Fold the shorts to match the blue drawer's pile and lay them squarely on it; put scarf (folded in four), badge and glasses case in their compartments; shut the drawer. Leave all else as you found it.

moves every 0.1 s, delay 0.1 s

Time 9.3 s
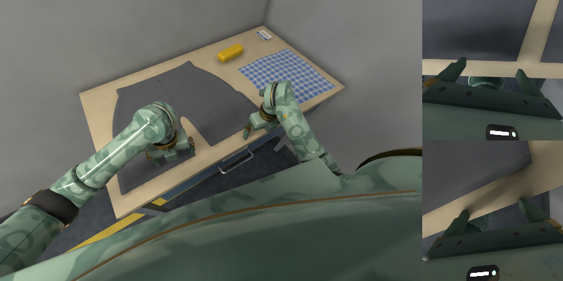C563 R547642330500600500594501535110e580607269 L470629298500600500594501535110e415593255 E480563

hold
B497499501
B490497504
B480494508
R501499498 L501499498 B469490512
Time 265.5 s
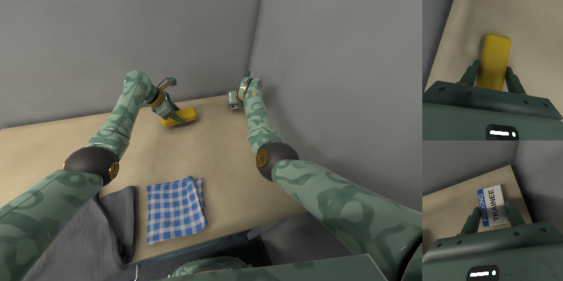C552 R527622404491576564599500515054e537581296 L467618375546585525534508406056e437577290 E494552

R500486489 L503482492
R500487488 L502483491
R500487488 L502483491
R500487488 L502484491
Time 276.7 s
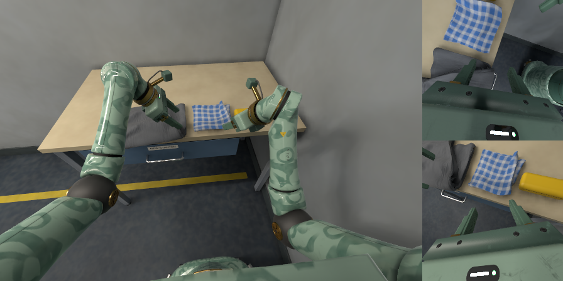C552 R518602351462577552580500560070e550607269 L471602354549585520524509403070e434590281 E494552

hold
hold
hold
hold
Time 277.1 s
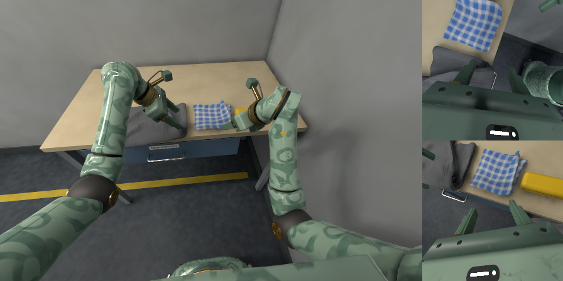C552 R518602350462577551580500560070e549607269 L471602354549585520524508403070e434590280 E494552

hold
L498503494503499502497
L494506488506499505500
L491510481509498507496
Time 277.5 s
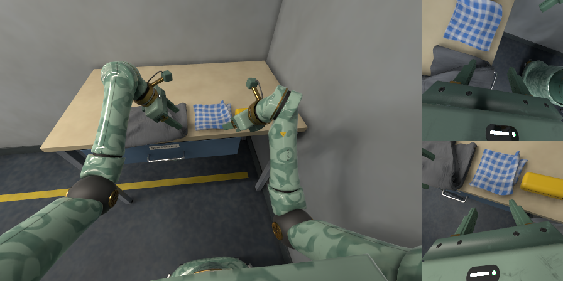C552 R518602350462577551580500560070e549607269 L470604352547585523525512404067e433593277 E494552

L490512478511498509491
L490514476512497510500
L489514476512497510496
L489514475512498510500
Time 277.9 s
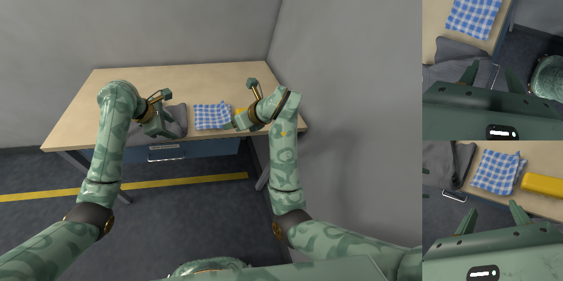C552 R518602350461577551580500560070e549607269 L466609343534586538526531408054e430604263 E494552

L489514476512498510496e493520460
L489514479512497510500
L489516482512497510496
L489518486512498510500
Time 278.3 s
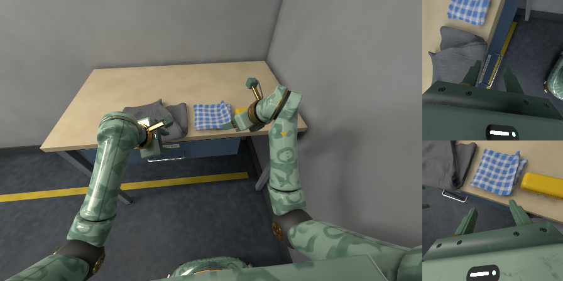C552 R518602351461577551580500560070e549607269 L461615334520581555523550417046e426611246 E494552

L489519490512498510496
L490520493513497510500
L491520494513497510497
L490521494513497510500
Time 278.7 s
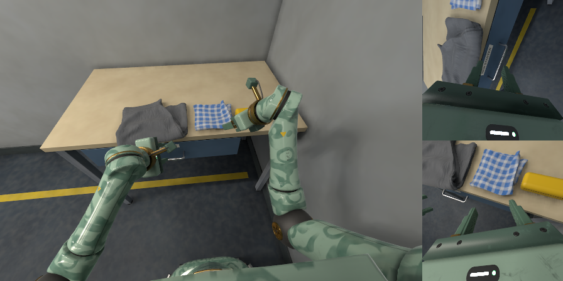C552 R518602350461577551580500560070e549607269 L457623330507572569518567428039e419612233 E494552

L490521495512497510496
L490521496512498510500
L491521498512498509500
L493522501509499507500
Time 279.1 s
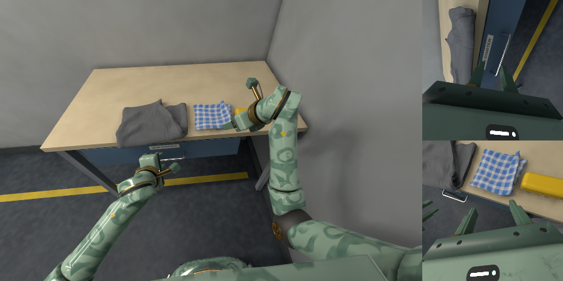C552 R518602350462577551580500560070e549607269 L453633328495558581509581442035e415612224 E494552

L494523505505499504500
L494525510502499502500
L495525514501500501497
L496521513500500500500
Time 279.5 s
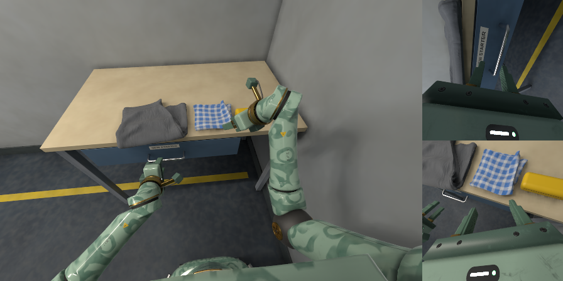C552 R518602350462577551580500560070e549607269 L450643331490552585505585448034e416612225 E494552

L497515509
L499508504
L500502502
hold
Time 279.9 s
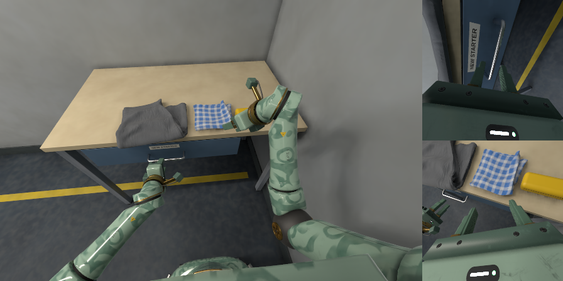C552 R518602350462577551580500560070e549607269 L450649334490552585506585448032e416612227 E494552

hold
hold
L500501501
L499503502
L499504503500500500504
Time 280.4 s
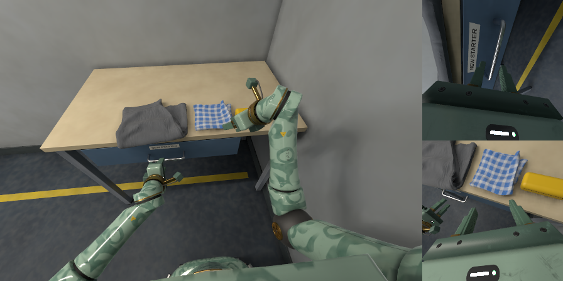C552 R518602351462577551580500560070e549607269 L450649335490552585506585448032e417612228 E494552

L500504503
L500504504
L500504504
L500504504
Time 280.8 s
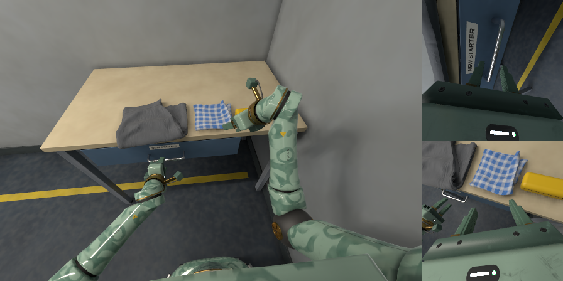C552 R518602350462577551580500560070e549607269 L449651337490552585506585448036e417612229 E494552

L500503504
L499503504
L499503504
L499504504
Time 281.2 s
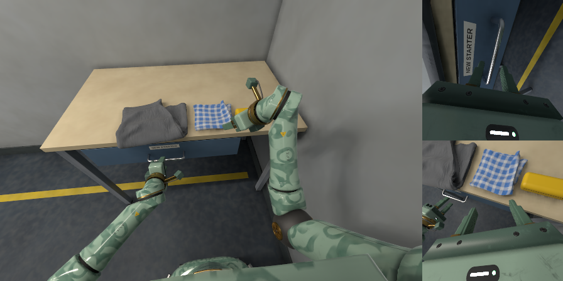C552 R518602350462577551580500560070e549607269 L449653339490552585506585448036e418612231 E494552

L500503504
L500502504
L499503504
L499503504
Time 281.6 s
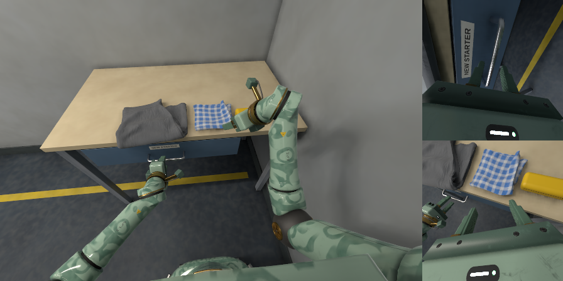C552 R518602350462577551580500560070e549607269 L449655340490552585505585448036e418612233 E494552

L500503504
L500502504
L500502505
L500502505
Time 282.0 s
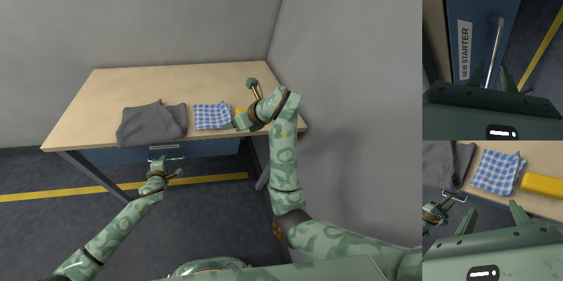C552 R518602350462577551580500560070e549607269 L449656342490552585506585448036e419612234 E494552

L500503505
L499503504
L499503504
L499502504
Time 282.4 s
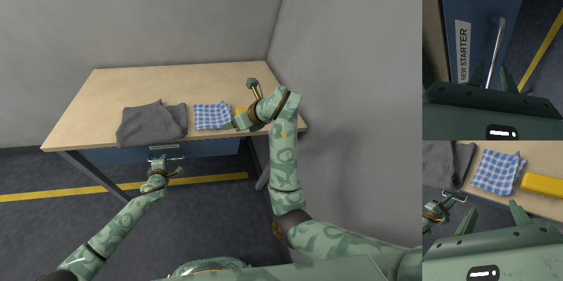C552 R518602350462577551580500560070e549607269 L448657344490552585505585448036e420612236 E494552

L500502505
L500502505
L500502504
L499502503
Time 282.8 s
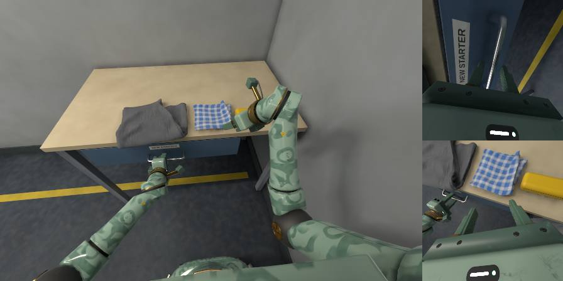C552 R518602350462577551580500560070e549607269 L448658347490552585505585448036e421612238 E494552

L500501502
hold
hold
L499500501500500500479
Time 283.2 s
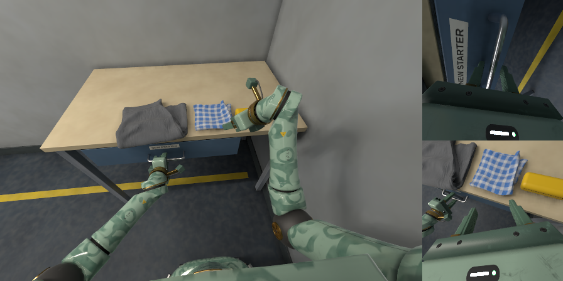C552 R518602350462577551580500560070e549607269 L448659348490552585505585448036e421611239 E494552

L499500503500500499464
hold
L500501501500500500500
hold
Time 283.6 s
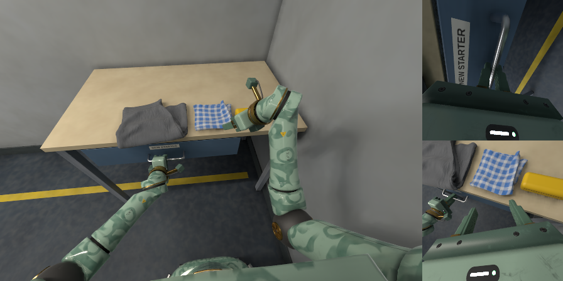C552 R518602351462577551580500560070e549607269 L448659348491552585507585448012e421611240 E494552

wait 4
L500501498
L501501493
L502501485
L503501476
L503501472
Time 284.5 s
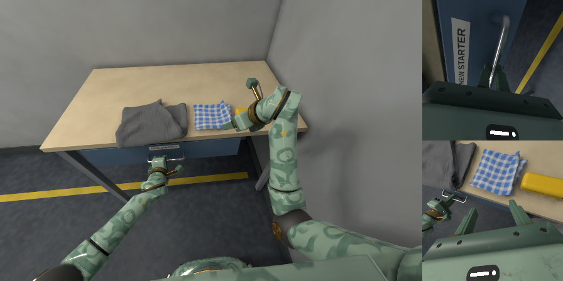C552 R518602350462577551580500560070e549607268 L448659345491552585507585448012e420612235 E494552

L503501472
L503502473
L503502472
L503502471
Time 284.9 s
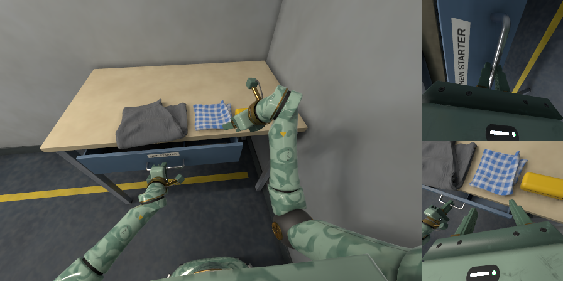C552 R518602350461577551580500560070e549607269 L449659335491552585507586449012e419613226 E494552

L503502472
L503502472499501501500
L503502472
L503502471
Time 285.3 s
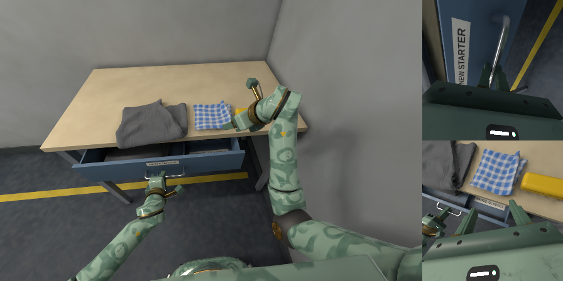C552 R518602350461577551580500560070e549607268 L451659324491552585507586449012e419612217 E494552

L503502472
L503502472
L503502471
L503502471
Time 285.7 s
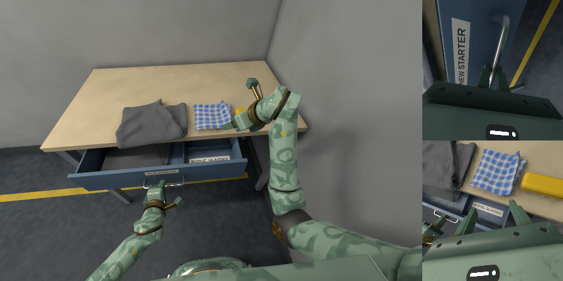C552 R518602350461577551580500560070e549607269 L452659314491552585507586449012e418611208 E494552

L503502472
L503502472
L503502471
L503502471
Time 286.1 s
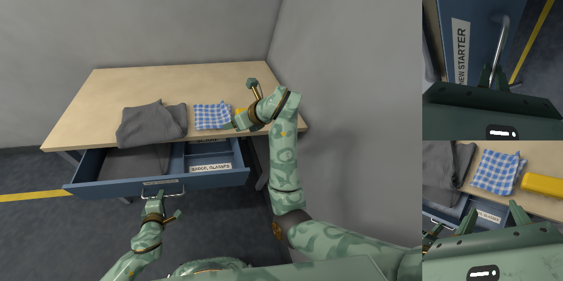C552 R518602350461577551580500560070e549607269 L453658304491552585507586449012e418609199 E494552

L503501472
L503501472
L503501471
L503501471
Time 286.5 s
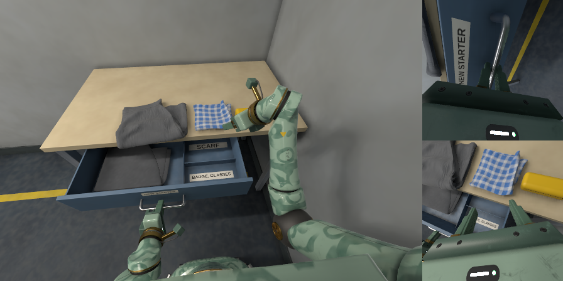C552 R518602350461577551580500560070e549607268 L454658294491552585507586449012e418606191 E494552

L503501471
L503501474
L502501478
L502501484
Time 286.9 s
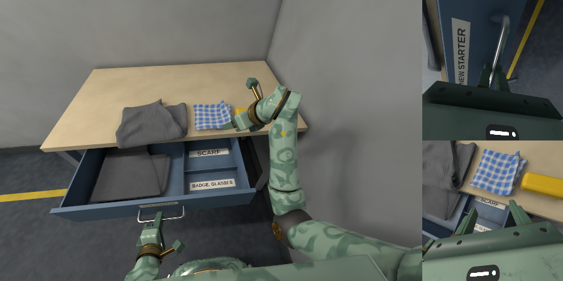C552 R518602350462577551580500560070e549607269 L455658284491552585507586449012e418603185 E494552

L501501490
hold
hold
hold
L501501493
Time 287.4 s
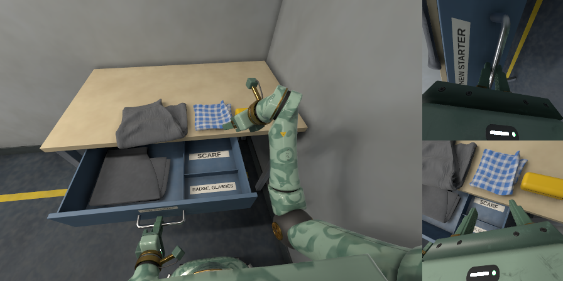C552 R518602350462577551580500560070e549607269 L455658282491552585507586449012e418602184 E494552

L501501491
L501501489
L501501489
L501501489
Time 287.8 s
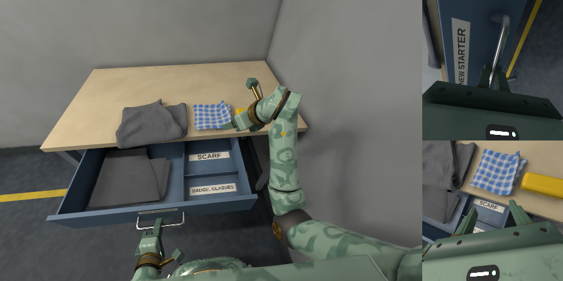C552 R518602350462577551580500560070e549607269 L455658280491552585507586449012e417601182 E494552

L501501489
L501501489
L501501489
L501501489
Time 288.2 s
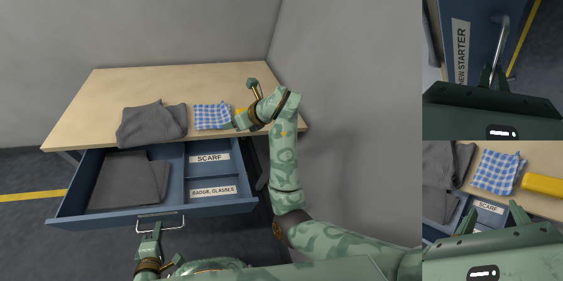C552 R518602350462577551580500560070e549607269 L456658278491552585507586449012e417600181 E494552

L501501489
L501501489
L501501489
L501501489
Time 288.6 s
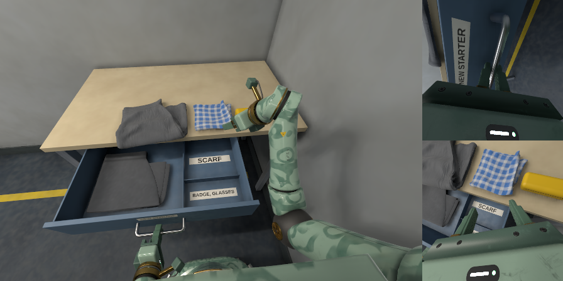C552 R518602350462577551580500560070e549607269 L456658275491552585507586449012e417599179 E494552

L501501489
L501501489
L501501489
L501501489
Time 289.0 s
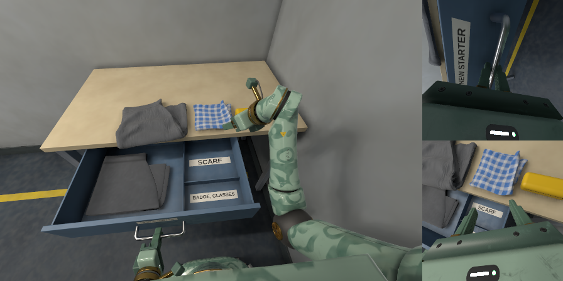C552 R518602350462577551580500560070e549607269 L456658273491552585507586449012e417598178 E494552

L501501489
L501501489
L501501489
L501501489
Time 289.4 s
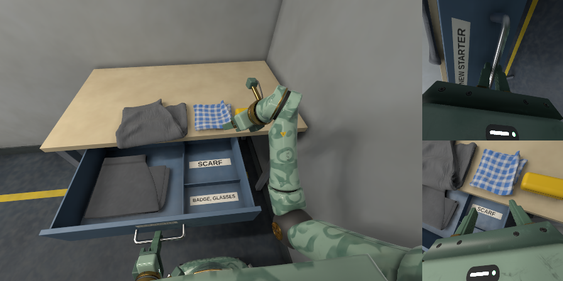C552 R518602350462577551580500560070e549607269 L456658270491552585508586449012e417597176 E494552

L501501489
L501501489
L501501489
L501501489
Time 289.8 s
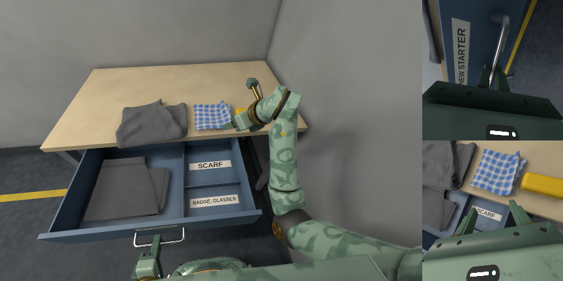C552 R518602350462577551580500560070e549607269 L457658268491552585508586449012e417596175 E494552

L501501489
L501501489
L501501489
L501501489
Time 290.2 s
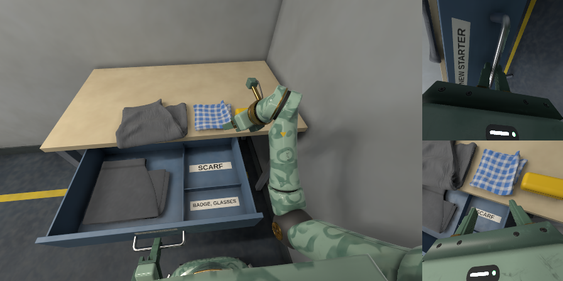C552 R518602350462577551580500560070e549607269 L457658265491552585508586449012e417595174 E494552

L501501489
L501501489
L501501489
L501501489
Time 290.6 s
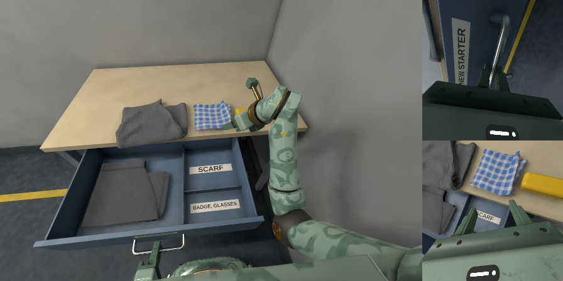C552 R518602350462577551580500560070e549607269 L457658263491552585508586449012e417594173 E494552

L501501489
L501501489
L501501489
L501501488
